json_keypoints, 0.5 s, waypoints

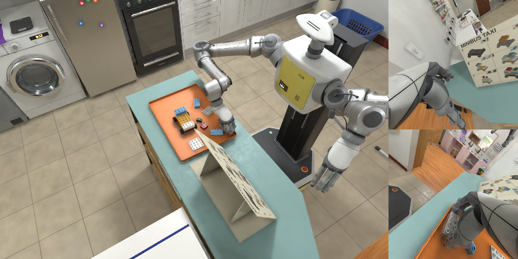R 484 -44 24, 0 0 -100, -14 99 0, 62, tips 12 10 134, 26 88 135, 7 88 135, -11 43 71. L 424 460 290, 0 0 -100, -91 -42 0, 104, tips 9 10 133, 25 -112 135, 6 -113 135, -11 -113 131. Base. Camera 977 633 1089, -25 -55 -79, -88 47 -5
{"right": {"points": [483.8, -43.5, 143.5, 489.6, -84.4, 23.6, 477.8, -3.3, 23.4], "thumb": [12.0, 10.2, 134.0], "index": [25.7, 88.3, 135.4], "middle": [6.9, 88.5, 135.4], "ring": [-10.7, 43.1, 71.1]}, "left": {"points": [423.5, 461.0, 410.1, 367.8, 434.4, 290.0, 479.9, 486.6, 290.1], "thumb": [8.8, 9.9, 133.1], "index": [24.9, -112.5, 134.8], "middle": [6.5, -112.6, 135.3], "ring": [-11.4, -113.2, 131.3]}, "base": [0.0, 0.0, 0.000]}

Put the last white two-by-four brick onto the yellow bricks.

{"right": {"points": [492.9, -51.9, 172.5, 494.2, -82.6, 52.3, 491.0, -20.2, 52.6], "thumb": [16.1, 54.7, 122.5], "index": [23.7, 66.1, 131.5], "middle": [5.9, 67.4, 129.5], "ring": [-10.7, 43.1, 68.1]}, "left": {"points": [424.3, 460.9, 409.8, 368.6, 434.2, 289.8, 480.7, 486.5, 289.9]}, "base": [-0.2, 0.1, 0.001]}
